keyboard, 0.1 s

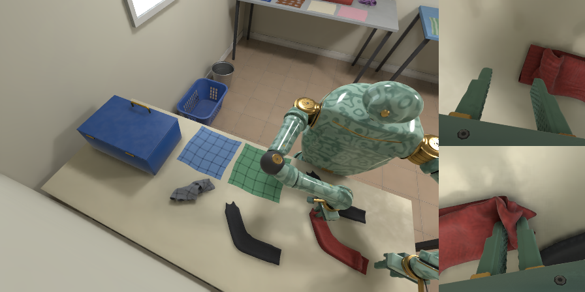R 470 945 266, -1 100 -1, -6 1 100, 13. L 636 879 38, 0 100 0, -88 0 47, 45. Base. Camera 960, 1 83 56, 100 -1 0

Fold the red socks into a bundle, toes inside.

R> s1 x2
